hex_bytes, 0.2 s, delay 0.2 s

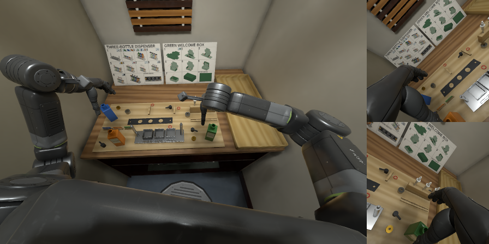R 92 445 361, -1 100 0, 15 0 99, 96, tips 15 -12 123, 21 106 124, 4 106 125, -13 107 122, -28 104 102. L -323 364 356, -1 100 0, -15 0 -99, 96, tips 15 12 123, 21 -106 124, 4 -106 125, -13 -107 122, -28 -104 102. Base. Camera 691, 0 82 57, 100 1 0

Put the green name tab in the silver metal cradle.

8527FE7FD7FD7ED8000008008008008008008008008008008008008008008008007A880381F8038138000008008008008008008008008008008008008008008008007FC81B809
